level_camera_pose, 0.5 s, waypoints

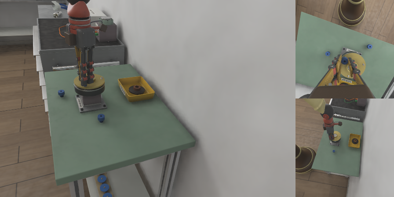R -193 367 683, 0 100 0, -71 0 71, 22. Camera 507, 5 54 84, 100 -9 0
R452592421500600500429500571022

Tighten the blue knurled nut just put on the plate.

R452592421500600500430500572033
